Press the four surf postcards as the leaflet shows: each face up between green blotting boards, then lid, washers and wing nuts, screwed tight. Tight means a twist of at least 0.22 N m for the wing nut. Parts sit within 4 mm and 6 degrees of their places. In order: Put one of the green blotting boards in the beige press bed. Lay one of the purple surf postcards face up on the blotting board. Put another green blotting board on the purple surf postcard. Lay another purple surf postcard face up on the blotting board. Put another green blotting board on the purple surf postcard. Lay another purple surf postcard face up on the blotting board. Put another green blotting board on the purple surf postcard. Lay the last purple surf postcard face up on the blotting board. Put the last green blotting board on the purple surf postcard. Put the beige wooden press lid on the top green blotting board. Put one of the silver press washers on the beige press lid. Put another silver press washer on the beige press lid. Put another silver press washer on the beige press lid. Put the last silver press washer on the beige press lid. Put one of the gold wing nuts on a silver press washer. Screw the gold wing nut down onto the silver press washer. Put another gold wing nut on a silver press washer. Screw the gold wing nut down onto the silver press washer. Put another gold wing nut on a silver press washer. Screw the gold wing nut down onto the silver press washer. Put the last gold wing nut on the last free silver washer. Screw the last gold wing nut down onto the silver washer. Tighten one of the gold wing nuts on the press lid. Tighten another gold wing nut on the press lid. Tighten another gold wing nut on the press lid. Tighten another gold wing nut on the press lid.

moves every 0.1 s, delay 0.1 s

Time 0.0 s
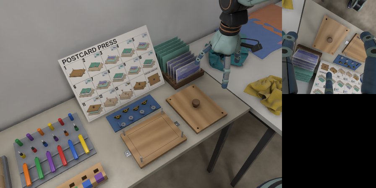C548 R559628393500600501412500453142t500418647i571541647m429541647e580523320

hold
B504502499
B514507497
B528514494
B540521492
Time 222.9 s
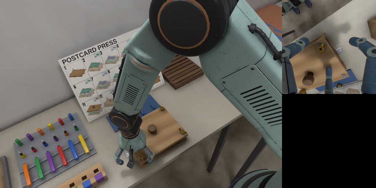C548 R478675340500600500413500550099t500443647i550529647m450529646e514536322

R486499502
R487500498
R484500500
R481500505
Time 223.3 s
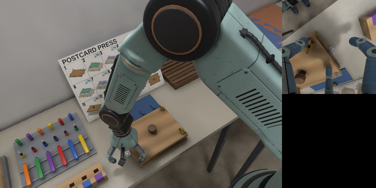C548 R473675340500600500413500550100t500441647i550529647m450529646e512537322

R485500513t500503500
R493500519t500505500
R504500520
R514500516t500504500
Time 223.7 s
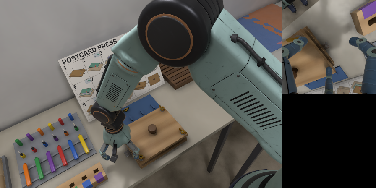C548 R467675345500600500414500550101t500440647i550529647m450529646e511540324

R520500506
R521501496
R516501486t500497500
R507500480t500496500
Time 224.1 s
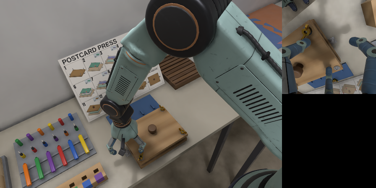C548 R474675348500600500413500550097t500447647i550529647m450529646e514538326

R497500480t500494500
R487500483t500495500
R480500492t500497500
R478500502
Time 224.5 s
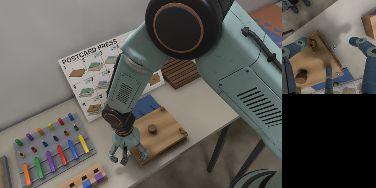C548 R473675340500600500413500550101t500439646i550529647m450529646e512538322

R483501512t500502500
R490500518t500504500
R500500520t500506500
R510500519t500506500
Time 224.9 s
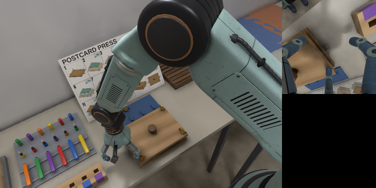C548 R467675344500600500413500550103t500437646i550529647m450529646e511540323

R519501510t500505500
R522500500t500501500
R517500489
R511500482t500496501
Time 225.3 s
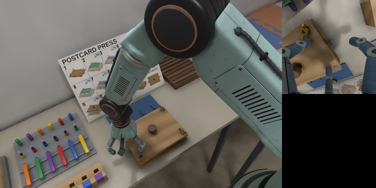C548 R473675348500600500414500550097t500447646i550529647m450529646e514539326

R501501479t500495501
R491500481t500494500
R482500488t500496500
R478500497
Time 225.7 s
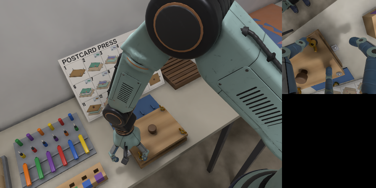C548 R475675341500600500413500550100t500441647i550529647m450529646e513537322

R480500508t500501500
R487500517t500504500
R497500520t500505500
R507501520t500506500
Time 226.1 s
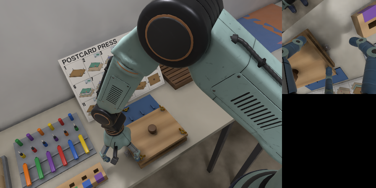C548 R467675344500600500413500550103t500438646i550529647m450529646e511541324

R516501513t500505500
R521500504
R519500493
R515500485t500497500
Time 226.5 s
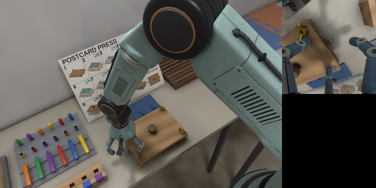C548 R472676349500600500414500550097t500446647i550529647m450529646e513539326

R505500480t500496500
R495501480t500494500
R486501485t500495500
R479500492
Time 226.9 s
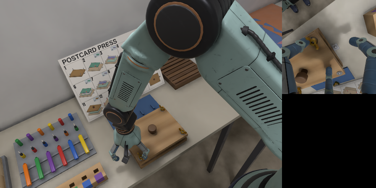C548 R475676341500600500413500550100t500441647i550529647m450529646e512538322

R479500504
R484500514t500503500
R493500520t500504500
R502500520t500506500
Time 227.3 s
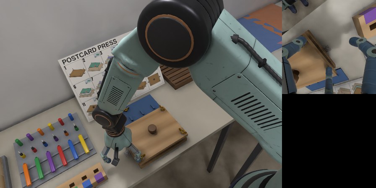C548 R468676342500600500413500550103t500437646i550529647m450529646e510540323

R512500516t500506500
R520501508
R521501498t500501501
R517500488t500498501
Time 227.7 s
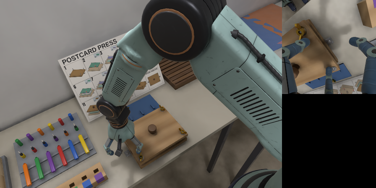C548 R473676349500600500414500550097t500446646i550529647m450529646e514539326

R508500481
R499501479t500494500
R490501484t500493500
R485500490t500494499
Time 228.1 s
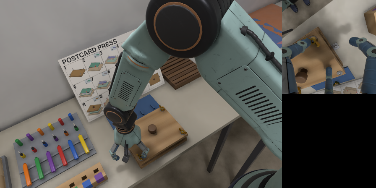C548 R475676342500600500413500549099t500443647i550529647m450529646e513538323

R487500495
Rt500503500
Rt500506501
Rt500509501
